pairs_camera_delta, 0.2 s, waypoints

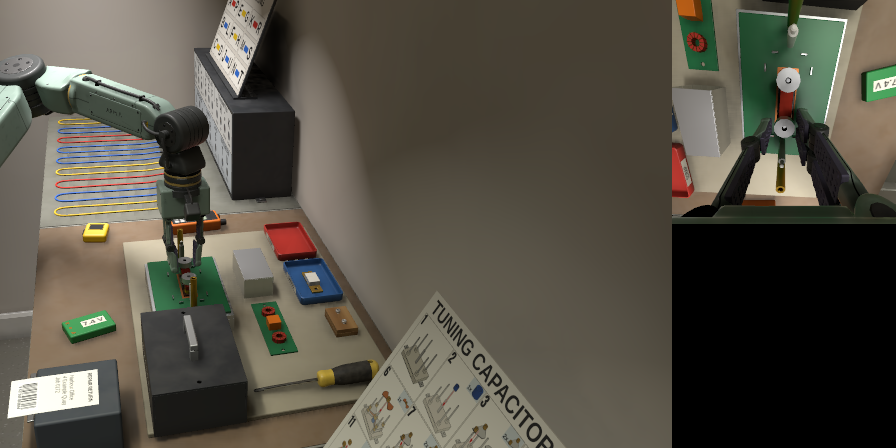R -276 60 1292, -7 89 45, -92 11 -37, 31. Base. Camera 750, 7 -89 -45

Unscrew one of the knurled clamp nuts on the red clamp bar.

position x=+0 y=+0 z=+0 rotation rx=-2.2 ry=+25.2 rz=+12.8 | base forward=+0 left=+0 turn_left=+0.0
